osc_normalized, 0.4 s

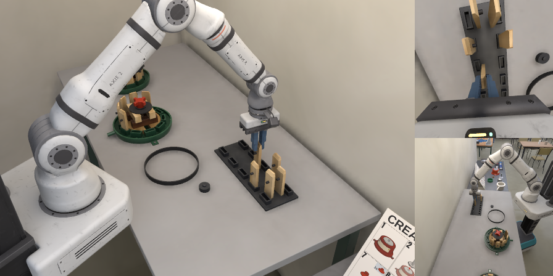R 576 -225 95, 0 0 -100, -88 48 0, 13. Base. Camera -313 -759 896, 62 51 -60, 62 -78 -2

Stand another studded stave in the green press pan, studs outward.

[0.000, 0.001, 0.041, 0.000, 0.000, 0.000, 0.99, 0.000, 0.000, 0.000]
